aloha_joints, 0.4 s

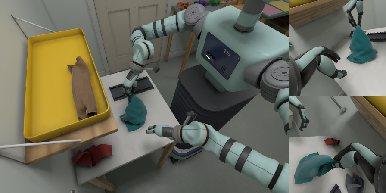R joints 60 44 -44 119 73 -97 82, 492 -60 170, 3 11 -99, 92 38 7, 0, tips 12 31 106, 18 42 106, 3 45 106. L joints 74 77 -87 129 34 -32 98, 450 129 122, 3 -40 -92, -90 38 -20, 38, tips 12 -14 104, 18 -65 106, 4 -65 105. Torso joints 228. Base. Camera 614 335 709, -26 -53 -80, -91 41 3
[1.296, 1.346, -1.515, 2.248, 0.593, -0.560, 1.704, 0.47, 0.012, -0.014, 0.104, 0.018, -0.065, 0.106, 0.004, -0.065, 0.105, 1.041, 0.762, -0.772, 2.082, 1.269, -1.691, 1.426, 0.01, 0.012, 0.031, 0.106, 0.018, 0.042, 0.106, 0.003, 0.045, 0.106, 0.228, 0.000, 0.000, 0.000]

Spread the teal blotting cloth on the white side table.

[1.223, 1.383, -1.435, 2.278, 0.529, -0.540, 1.787, 0.47, 0.013, -0.013, 0.105, 0.018, -0.064, 0.106, 0.004, -0.065, 0.105, 1.174, 0.779, -0.723, 2.059, 1.422, -1.721, 1.400, 0.00, 0.015, 0.056, 0.096, 0.016, 0.027, 0.099, 0.003, 0.037, 0.102, 0.228, 0.000, 0.000, 0.000]
